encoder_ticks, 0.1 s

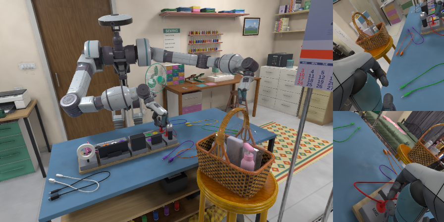R joints 74 15 -81 110 26 -77 49, 565 225 69, 9 -3 -100, 76 65 5, 0, tips 23 48 134, 27 69 136, 9 55 82. L joints 23 79 -1 73 109 -70 -58, 581 754 185, 0 0 -100, -80 60 0, 9, tips 24 -37 133, 26 -79 135, 9 -54 92. Torso joints 518. Base. Camera 1617 83 576, -92 16 -35, 19 98 -4
2887,2213,1123,3294,2343,1175,2606,0,23,48,134,27,69,136,9,55,82,2313,2949,2037,2878,3292,1248,1383,9,24,-37,133,26,-79,135,9,-54,92,518,0,0,2048

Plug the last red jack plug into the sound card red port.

2887,2213,1123,3294,2343,1175,2606,0,24,42,133,27,74,135,9,54,89,2311,2949,2038,2878,3293,1249,1383,9,25,-37,133,26,-79,135,9,-54,92,518,0,0,2048
